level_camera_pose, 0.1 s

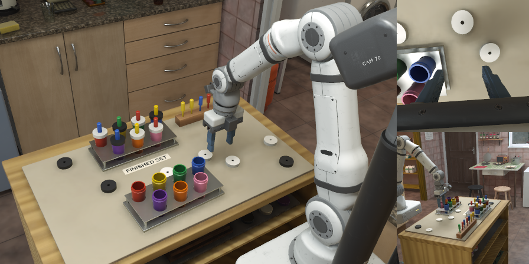R 102 796 991, -2 100 0, 82 2 57, 60. Base. Camera 1815, 3 61 79, 100 -5 0
R525699498498600500582502557060 B500500500

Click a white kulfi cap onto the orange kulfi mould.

R534705504499600501582500557061
